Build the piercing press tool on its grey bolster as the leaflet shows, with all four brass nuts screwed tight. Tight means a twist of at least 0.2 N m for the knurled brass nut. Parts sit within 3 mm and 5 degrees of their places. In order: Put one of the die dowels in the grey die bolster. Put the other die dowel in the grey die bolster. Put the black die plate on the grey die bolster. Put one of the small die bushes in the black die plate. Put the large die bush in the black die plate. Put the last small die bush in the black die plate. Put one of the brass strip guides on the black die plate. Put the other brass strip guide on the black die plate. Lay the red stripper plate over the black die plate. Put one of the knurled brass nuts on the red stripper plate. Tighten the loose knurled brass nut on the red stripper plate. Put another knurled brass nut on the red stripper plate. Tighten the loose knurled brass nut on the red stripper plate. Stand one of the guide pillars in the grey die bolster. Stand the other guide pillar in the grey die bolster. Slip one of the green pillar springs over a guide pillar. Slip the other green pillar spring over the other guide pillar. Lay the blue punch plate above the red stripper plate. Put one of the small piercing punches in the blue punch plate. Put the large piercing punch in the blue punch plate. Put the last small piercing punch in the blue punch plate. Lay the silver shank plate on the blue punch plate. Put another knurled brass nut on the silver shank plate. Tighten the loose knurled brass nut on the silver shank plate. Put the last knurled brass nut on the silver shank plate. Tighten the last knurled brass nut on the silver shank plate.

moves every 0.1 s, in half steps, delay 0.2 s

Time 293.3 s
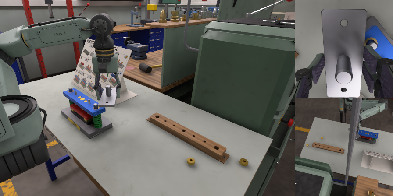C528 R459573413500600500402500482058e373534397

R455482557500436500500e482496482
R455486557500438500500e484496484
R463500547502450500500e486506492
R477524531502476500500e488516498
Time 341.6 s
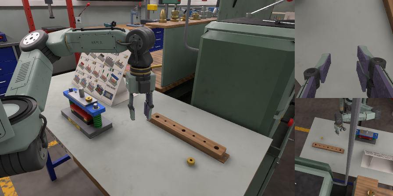C528 R497582384499600500589501545042e415534413

R577520458500436498500e596522506
R577522458500434498500e594518498
R579522458500434500500e590502486
R579522458500434498500e590512484
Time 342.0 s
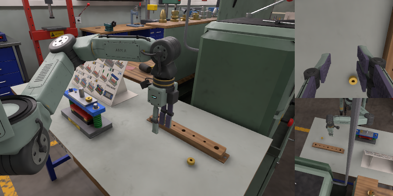C528 R514587375500600500556500583042e437538414

R575526460500434498500e582514482
R567534464500440498500
R547542475500462498500
R524546487
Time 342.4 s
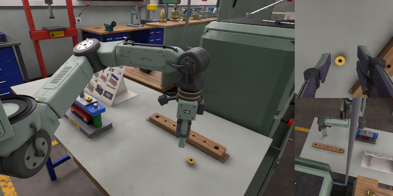C528 R531593366499600500510500599042e455539410

R508530498500498498500
R500510500
hold
hold
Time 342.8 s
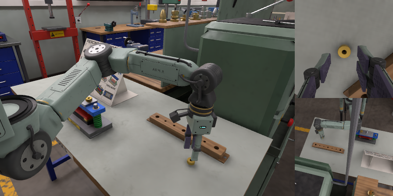C528 R536600363500600500499500600042e458542410

R500520500
R500542500e502514504
R500546500
R500540500
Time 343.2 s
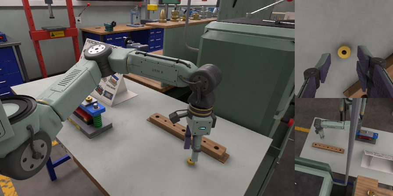C528 R536603363500600500499500600042e459544410

R500522500
hold
hold
R500498500500500500460
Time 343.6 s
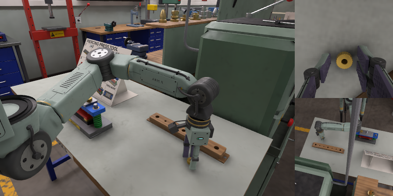C528 R536610363500600500499500600042e459546411

R500500500
hold
hold
hold
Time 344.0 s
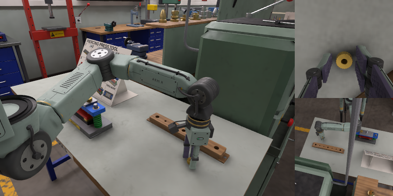C528 R536610363500600500499500600030e459546411

hold
hold
hold
R498496500
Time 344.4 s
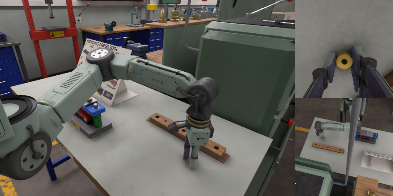C528 R536610363500600500499500600024e459546411

R492476504500494500500
R480454512500484500500
R457454527500466500500
R435462540500446500500e428492522
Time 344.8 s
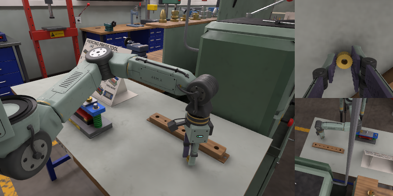C528 R534605364500600500494500600023e456544411

R425468548500436500500e413496524
R421470550498434502500e406486516
R423470548498434502500e406474506
R423470546500436502500e412492506
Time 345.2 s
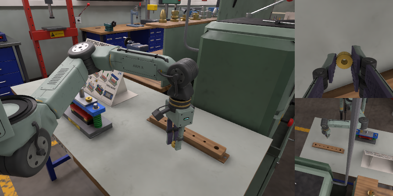C528 R518598374501600500451501587023e438541416

R423468548500434502500e412508506
R423470548500434502500
R423470548500434502500
R423468548500434502500
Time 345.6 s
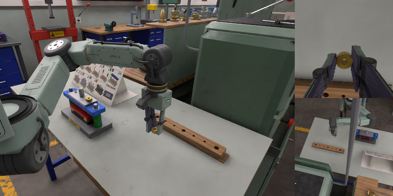C528 R502591384501600500416501554023e417540416

R423470548498436502500e405476470
R423470548500436502500
R425470546500436502500
R425468546500434500500
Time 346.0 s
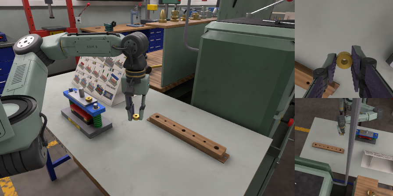C528 R485584395500600500400500508023e396535410

R425470548500436500500
R423468550500434502500e431494458
R425470546500438502500e441510467
R425470548500436502500
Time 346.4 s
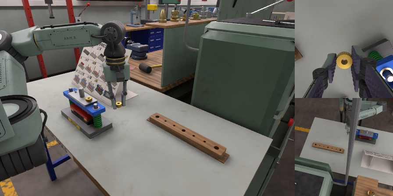C528 R468577405501600500409501459023e379533400

R425470548500436500500e449500459
R423468548500434502500e453498459
R423470548500434502500e459502463
R425470546500436502500e465502467
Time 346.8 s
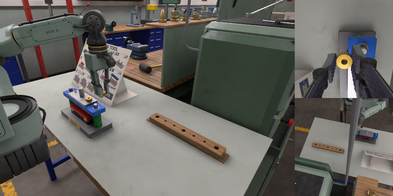C528 R451570415501600500440500420023e367534392

R425470546500438500500e469502469
R425470548500438500500e475496469
R425476548500436502500e479496472
R425486546500438502500e479504478
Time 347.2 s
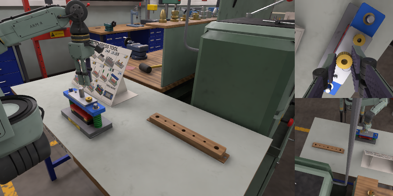C528 R435564425501600499484500401023e360534384

R445522535502460502500e479502474
R465556523502480502500e479506474
R484566510e482516486
R496556504e486522496
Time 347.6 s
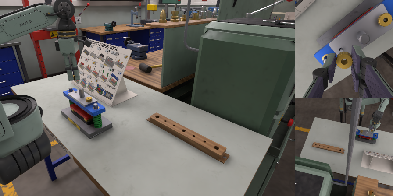C528 R422568433500600500516500401023e356535379

R500530500
R500510498500500500500
hold
hold
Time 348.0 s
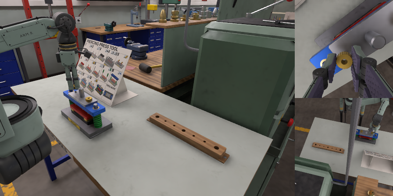C528 R422576433500600500517500401023e354538379

R500508500
R500516500
R500516500
R500512500
hold
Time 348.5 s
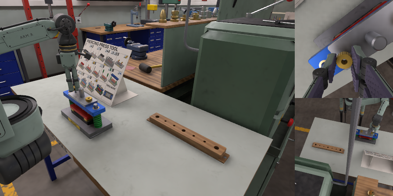C528 R421578433500600500517500401023e353540379

hold
R500502500500548500500e498506502
R500502500500598500500e498510504
R500502500500616500500e498518508
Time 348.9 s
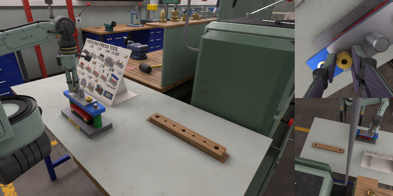C528 R422579433500600500513500401023e353540379

R500502500500616500500e500508504
R500502500500616500500e500500500
R500502502500618500500e500502502
R500502502500614500500e500496498
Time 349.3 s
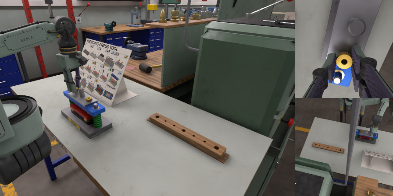C528 R422579433500600500433500426023e353542380

R500502502500614500500e498504500
R500502502502612500500e500498498
R500502502502614500500e500500500
R500502502500618500500e500500500
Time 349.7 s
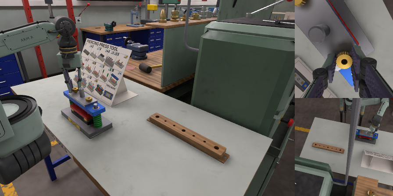C528 R422579433500600500400500502023e353542380

R500502504500614500500e500496498
R500502504502614500500e500504502
R502502502502614500500e500498498
R502502502502614500500e500506504
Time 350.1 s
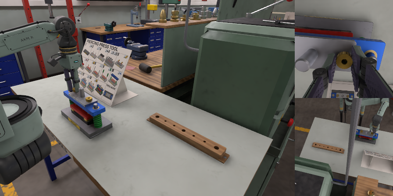C528 R421579433500600499438500578023e353542380

R502502502500616500500e500502502
R502502502500618500500e500506504
R502502502502614498500e498500496
R502502502502614498500e498498496
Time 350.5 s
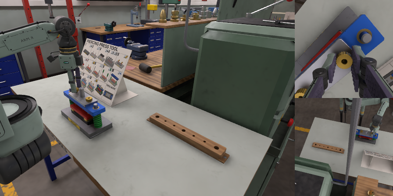C528 R421579433500600499520501598023e353542380

R502502502500614500500e500502502
R502502502500618500500e500498500
R502502500500614500500e500504502
R502502500502614498500e500500498
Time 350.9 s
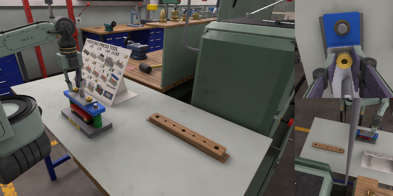C528 R421579433500600500588500548023e353542380

R502502500500614500500e500508504
R502502500500614500500e500528516
R502502500500608500500e500514508
R502502500500566500500e500494496
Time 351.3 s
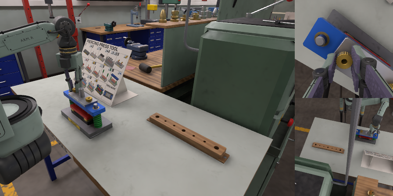C528 R421579433500600500593500463023e353545381

hold
R502502500500504500500
hold
hold
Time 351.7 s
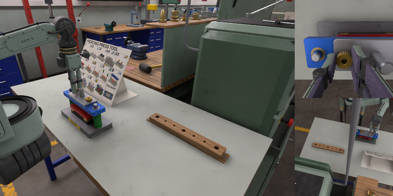C528 R421579433500600500571500430023e353544381

R502502500500498500510
R502502500500498500507
hold
hold
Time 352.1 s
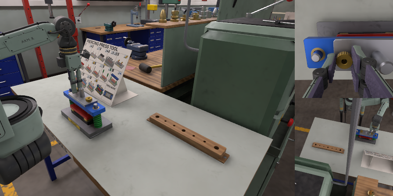C528 R422579433500600500571500430026e353544381

R500500500500492500500
R500500500500454500500e500480490
R500500500500412500500e502462480
R498500500500396500500e503456476
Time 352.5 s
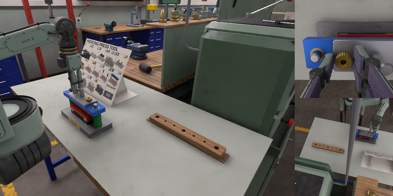C528 R422579433500600500576500435031e353542380

R500500500500392498500e502480488
R500498500500390498500e500496496
R500500500500390500500e500500500
R500500500500390500500e502494498
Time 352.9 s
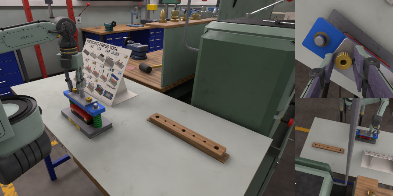C528 R422579433500600500600500508031e353537377

R500500500500392500500e500498500
R500500500500390500500e500504502
R500500500500392500500e500500500
R500500500500392500500e500504502
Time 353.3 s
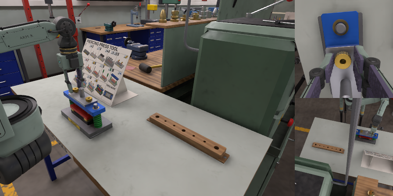C528 R422579433500600500560500580031e354537377

R500498500500390500500e500500500
R500500500500390500500e500502502
R500500500500388500500
R500500500500392500500e500496498
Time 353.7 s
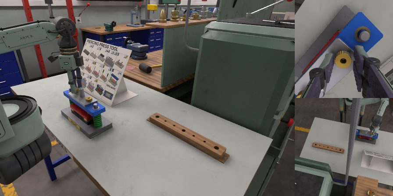C528 R422579433500600500482500598031e353537377

R500500500500390500500e500506504
R500500502500390498500e500502500
R500500500500392500500e500504502
R500500500500392500500e500502502
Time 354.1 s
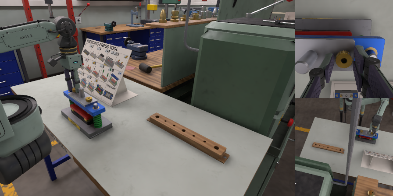C528 R422579434500600500415500552031e354536377

R500500500500392500500e500502502
R500500500500388500500e498504502
R500500500500390500500e500498498
R500500500500390500500e500496498
